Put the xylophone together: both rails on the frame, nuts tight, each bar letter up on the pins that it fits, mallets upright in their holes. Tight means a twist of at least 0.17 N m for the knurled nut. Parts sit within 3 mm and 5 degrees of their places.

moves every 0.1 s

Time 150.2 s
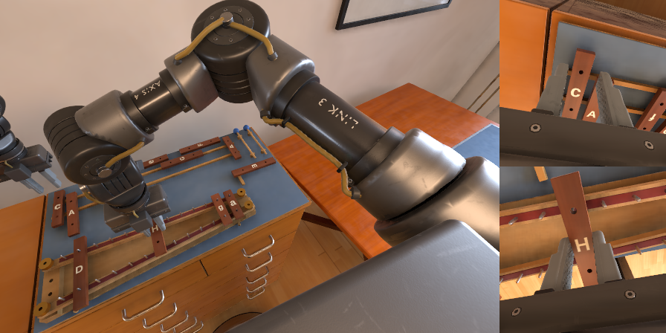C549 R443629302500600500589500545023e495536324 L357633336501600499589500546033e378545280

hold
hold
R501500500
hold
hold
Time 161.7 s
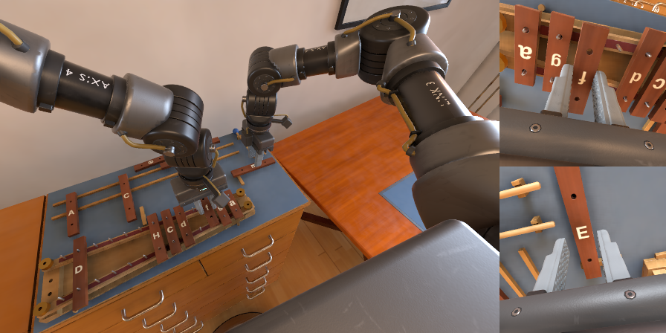C549 R503635364494600497546500411033e562543350 L472628317500600500411500454023e430517293

hold
L500500500500500499500
hold
hold
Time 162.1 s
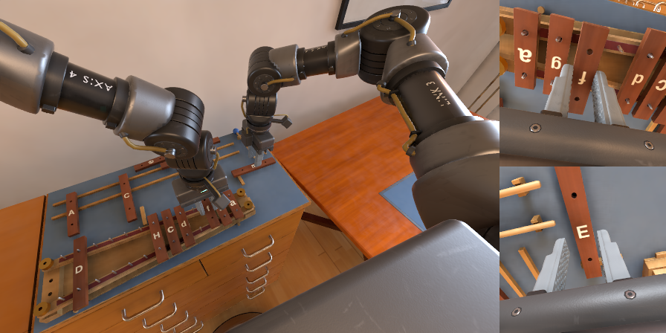C549 R503635364494600497546500411033e562543350 L473628317500600500411501455023e431517293

R499507499 L500504499
R499514499 L500508499499500501500
R499518499 L500510499
R499517499 L500509500e497511504
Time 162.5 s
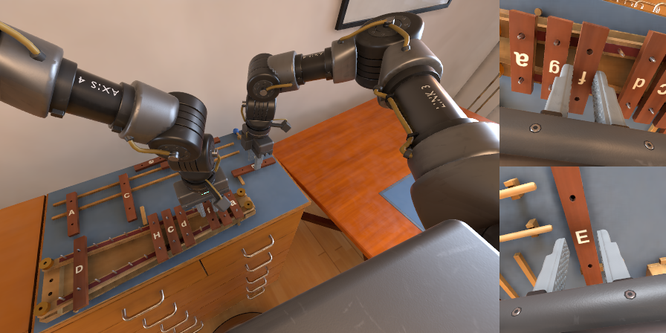C549 R503639364494600497546500411033e561546351 L473631316500600499411499455023e432519294

R499511499 L500506499
R499504499500501500467 L500503499500500500515
L500500500501500500505
hold
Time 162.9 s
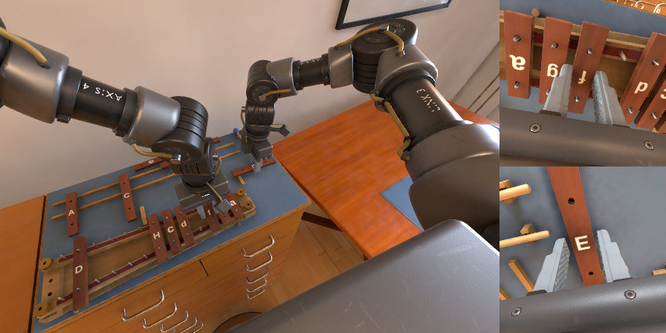C549 R503642364494600497545500411032e561548351 L473633316500600500411499455031e431522295

hold
hold
hold
R500498500 L499499499
